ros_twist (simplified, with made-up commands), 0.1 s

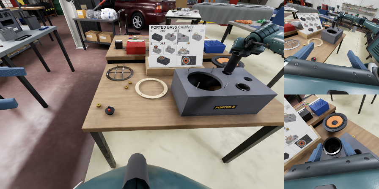R 698 -539 282, 70 -38 -60, -49 -87 -2, 61. L 327 277 373, 44 -87 -22, -90 -44 -5, 110. Base. Head -2 43. Camera 112 -3 533, 74 -3 -68, -4 -100 0

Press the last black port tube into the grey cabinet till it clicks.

right_twist: {linear: {x: 0.000, y: 0.000, z: -0.019}, angular: {x: -0.04, y: 0.00, z: 0.00}}
right_gripper: {position: 0.052}
left_twist: {linear: {x: 0.000, y: 0.000, z: 0.000}, angular: {x: 0.00, y: 0.00, z: 0.00}}
left_gripper: {position: 0.110}
cmd_vel: {linear: {x: 0.000, y: 0.000}, angular: {z: 0.00}}
head: {pan: 0.00, tilt: 0.00}
